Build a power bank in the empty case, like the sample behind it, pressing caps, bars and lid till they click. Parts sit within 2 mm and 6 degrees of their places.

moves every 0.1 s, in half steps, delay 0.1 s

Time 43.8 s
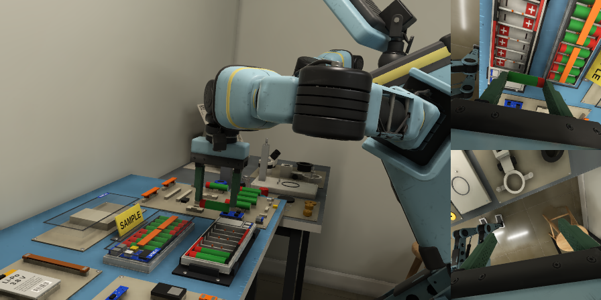C512 R618545662500600500538500593110e569504604 L504576456500600500403500525064e541516392

L507500404
L506502416
L503506430
L503516448
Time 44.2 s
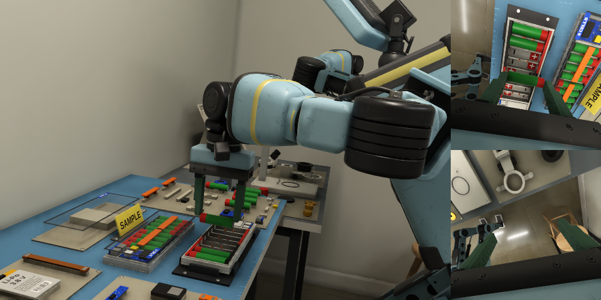C512 R618545662500600500538500593110e569504604 L506577436500600500403500525064e557524381

L501522464
L501522482
L502520495
hold
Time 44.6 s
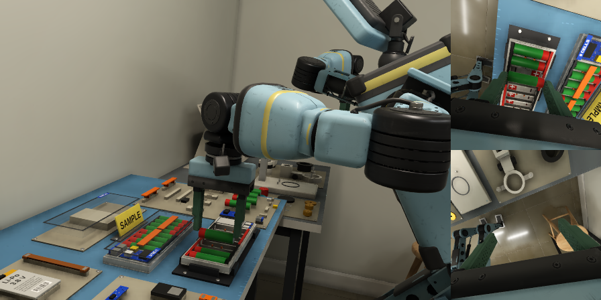C512 R618545662500600500538500593110e569504604 L506581429500600500403500524064e563527378

hold
L500500500
hold
L500502500
L500510500
L500518500
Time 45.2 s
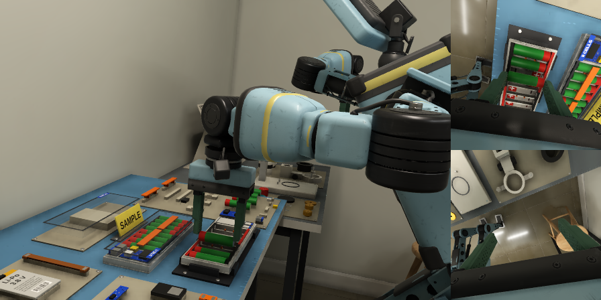C512 R618545662500600501538500593110e569504604 L506583429500600500403500524064e563527378

L498520501
L498516501
L500512500501500502500
L500508500
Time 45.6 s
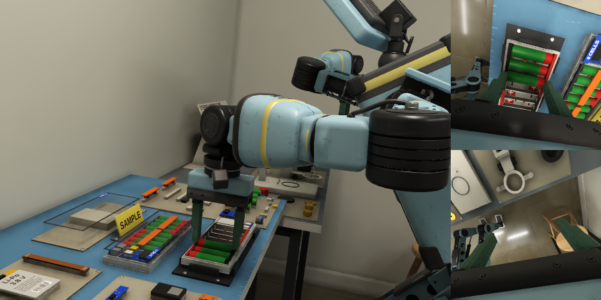C512 R618545662500600501538499593110e569504604 L506586429500600500403500524064e563527378

L500504500
hold
hold
L500500500500500500510
L500500500500500500507
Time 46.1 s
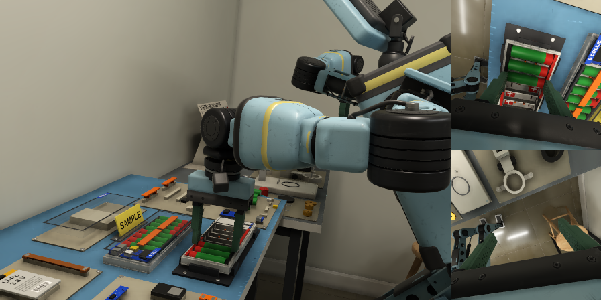C512 R618545662500600501538499593110e569504604 L506587429500600500403500524064e563527378

hold
hold
L500496500
L501482502e501504502
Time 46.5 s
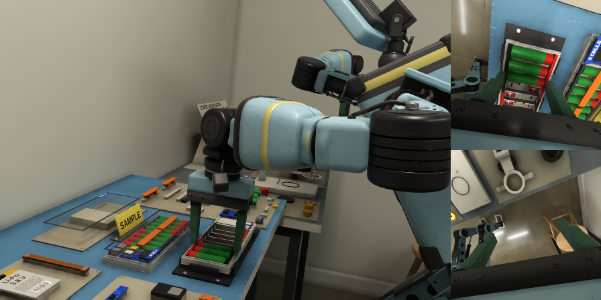C512 R618545662500600501538500593110e569504604 L506587429500600500403500524071e563527378

L500468509e497504503
L498466543
L498472582500500500504
L497486609
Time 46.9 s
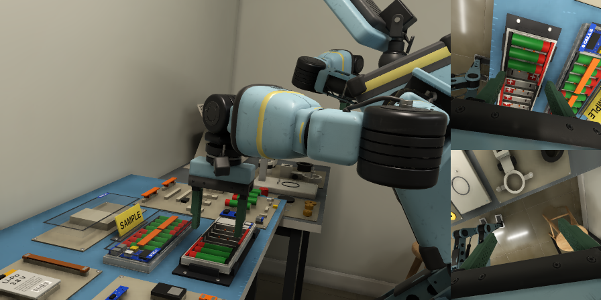C512 R618545662500600501538499593110e569504604 L506581436499600500403499524072e560526379

L498496620
L497500622e409454570
L497500622e409452585
L497498622e417456593
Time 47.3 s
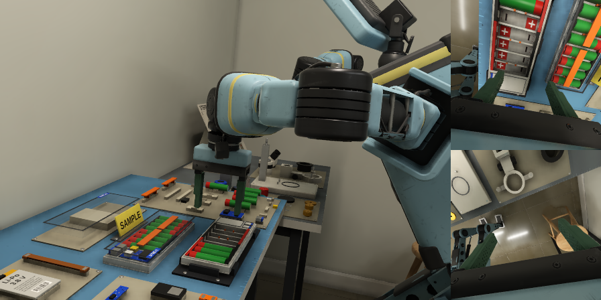C512 R618545662500600501538499593110e569504604 L505580462499600499403499524075e541517392

L499500623
L497500622
L497500622
L497500622
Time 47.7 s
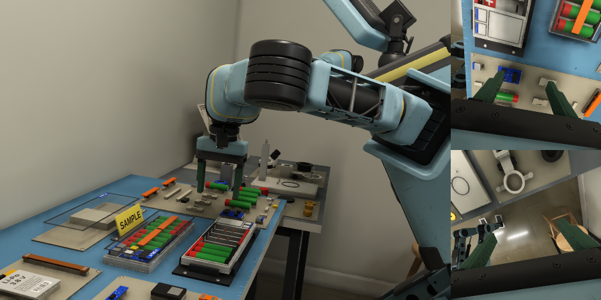C512 R618545662500600501538499593110e569504604 L504580489499600499403499524075e524509414

L497500622e461486617
L498500620e471488619
L497498614
L498500602
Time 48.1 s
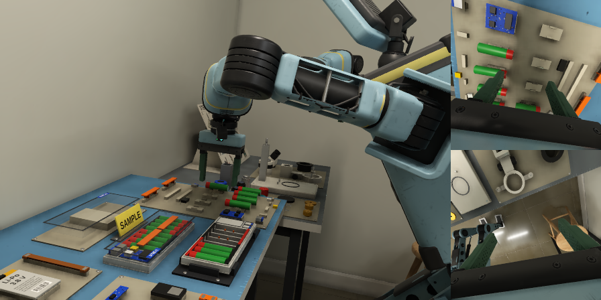C512 R618545662500600501538499593110e569504604 L503579516499600499403499524075e514506440

L497502589
L497502574
L498506558
L499512536
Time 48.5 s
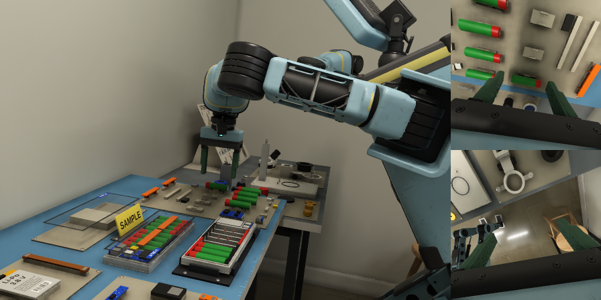C512 R618545662500600501538499593110e569504604 L502580535499600499403499524075e513508459

L499518518
L500514504
L500508500
L500504500
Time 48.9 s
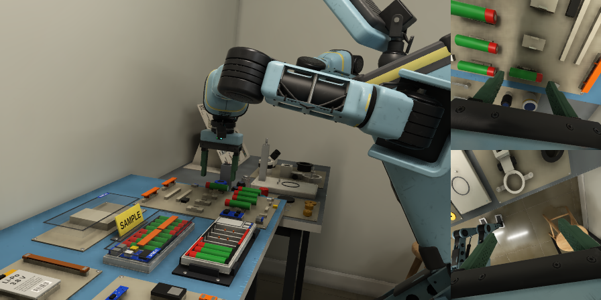C512 R618545662500600501538499593110e569504604 L502583538499600500403499524075e513510465

hold
hold
L500510500
L500518500
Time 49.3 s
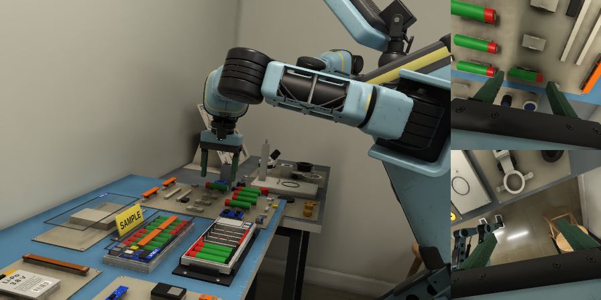C512 R618545662500600501538500593110e569504604 L502583538499600500403499524075e513510465

L500518500499500498500
L498514501
L500510500
L500506500
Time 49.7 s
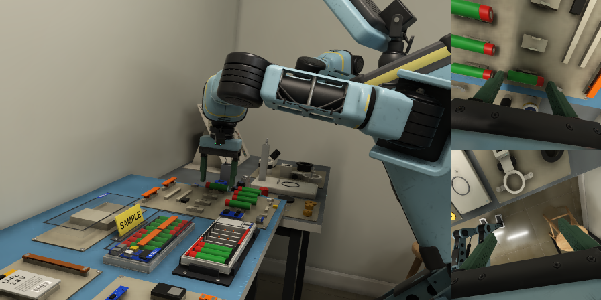C512 R618545662500600501538500593110e569504604 L502587539500600500403500524075e513512465

hold
L500500500500502500484
hold
hold
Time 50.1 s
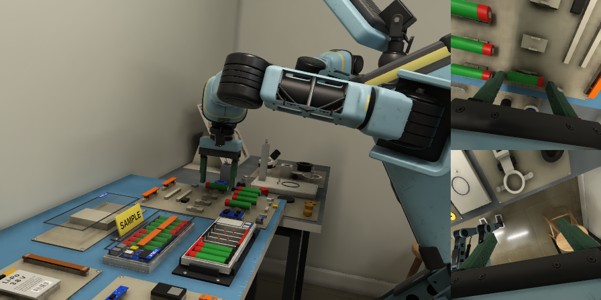C512 R618545662500600500538500593110e569504604 L502588539500600500403500525075e512513466

hold
hold
hold
L499498498
L500482496
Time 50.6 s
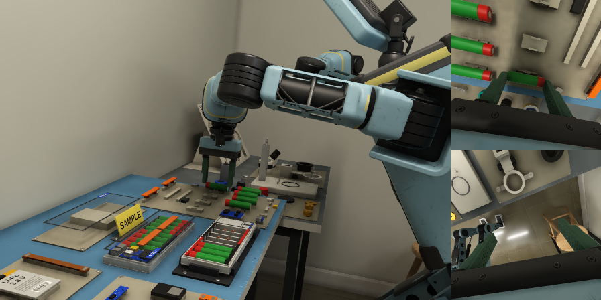C512 R618545662500600500538500593110e569504604 L502588538500600500403500525064e512513466

L501464488
L502452457e502462457
L502450422e503464420
L503464395e506476394
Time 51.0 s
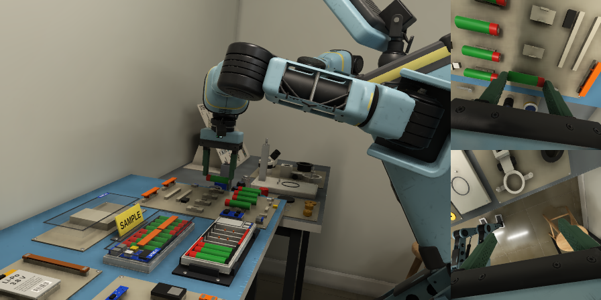C512 R618545662500600500538500593110e569504604 L502579532499600500403499525064e513508461

L505484381
L505494377
L505498377
L505500377
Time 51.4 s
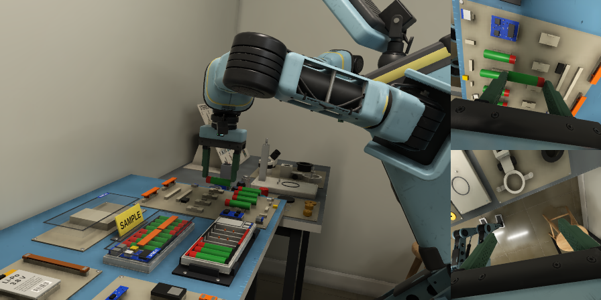C512 R618545662500600500538500593110e569504604 L503576506499600500403499525064e516505435

L505500377e549510385
L504500379e558514390
L504500379e564528396
L505502377e576532397
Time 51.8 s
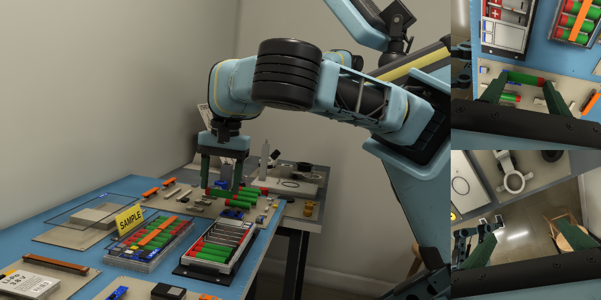C512 R618545662500600500538500593110e569504604 L505576479500600500403500525064e526508410

L505500377
L504500384
L502498394
L503500406
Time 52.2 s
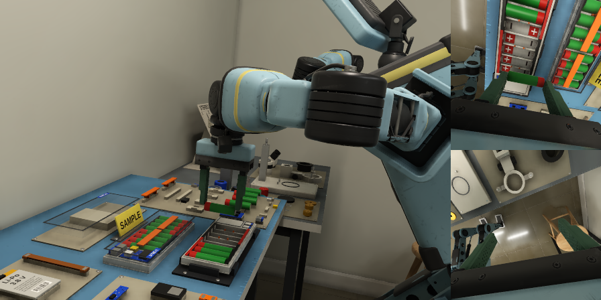C512 R618545662500600500538500593110e569504604 L506576453500600500403500525064e544517389

L503504420498498501500
L502514437
L500522456
L499524478
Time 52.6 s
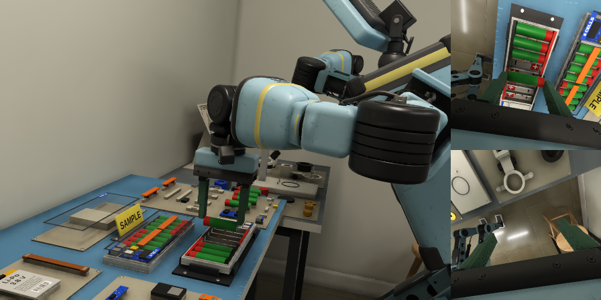C512 R618545662500600500538500593110e569504604 L508579436500600500403500524064e558525380

L499520494
L500512500
L500504500
hold
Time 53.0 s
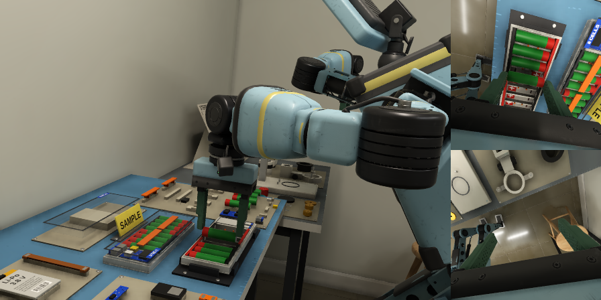C512 R618545662500600500538500593110e569504604 L507582435500600500403500524064e560526379

hold
L500510500
L500518500
L500520500
L500518500
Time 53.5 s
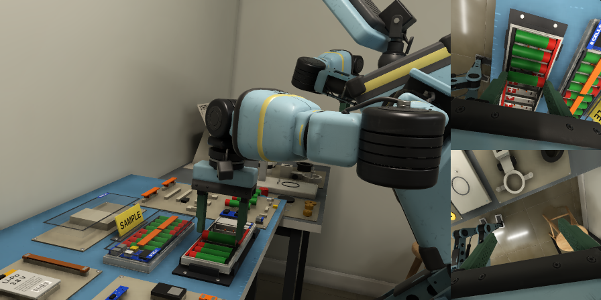C512 R618545662500600500538500593110e569504604 L507584435500600500403500524064e560526379

L500512500
L500508500
hold
hold
